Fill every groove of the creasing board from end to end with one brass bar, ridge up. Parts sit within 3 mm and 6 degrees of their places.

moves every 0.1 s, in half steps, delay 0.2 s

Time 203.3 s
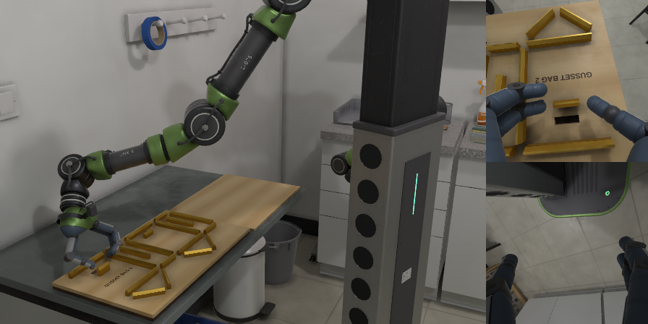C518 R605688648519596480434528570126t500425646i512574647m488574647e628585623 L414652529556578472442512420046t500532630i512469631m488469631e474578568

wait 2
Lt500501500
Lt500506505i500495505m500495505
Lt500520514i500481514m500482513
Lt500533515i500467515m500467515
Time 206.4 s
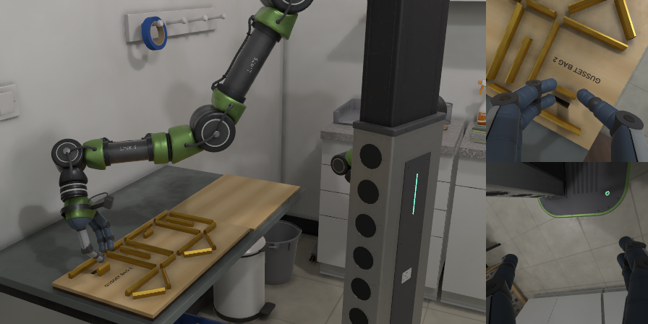C518 R605688647519596480434528570126t500425646i512574647m488574647e628585623 L414647529531595510497511401021t500519644i512481646m488480646e480580562

L504498501497460520500t500498500i500502500m500502500
L506498500497460520500t500494498i500505499m500506499
L503498500494460520500t500510505i500494503m500494503
L504498501494462520500i500495502
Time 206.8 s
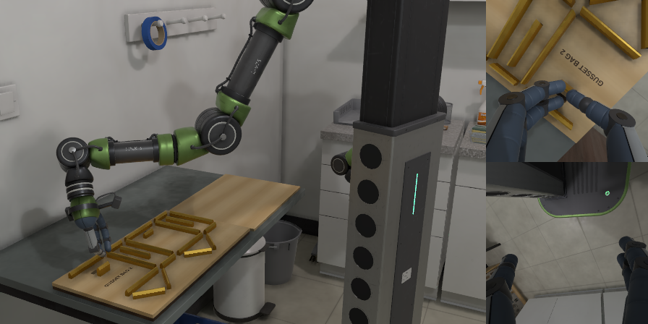C518 R605688647519596480434528570126t500425646i512574647m488574647e628585623 L414646529517597515518511402002t500509642i512489644m488489644e484582562

L503498503493462518500t500508503
L503498503493462518500
L503498503493460516500
L504498501493460513500
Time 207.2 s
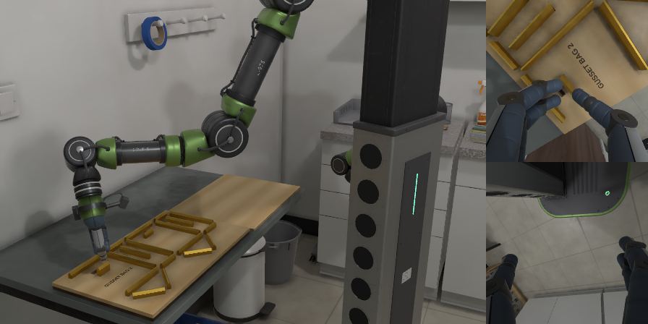C518 R605688647519596480434528570126t500425646i512574647m488574647e628585623 L413646529504599514538511408014t500516645i512485646m488485646e488584563

L501496501494462508500
L501498501496462504500
L501498501499464501500
L501500501500462500500
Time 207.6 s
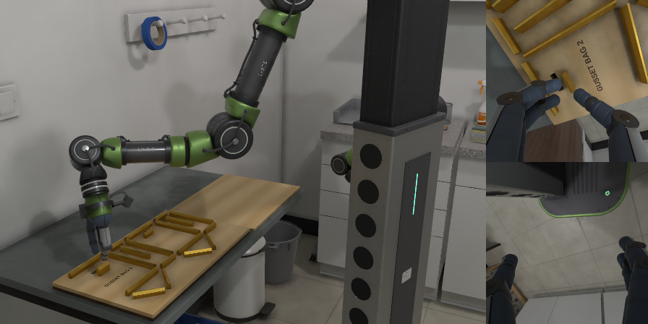C518 R605688647519596480434528570126t500425646i512574647m488574647e628585623 L413646529494599509556511418015t500517645i512484646m488484646e489585563

L501498501500464500500
L501498501501462501500
L501498501503464503500
L503500503506464506500
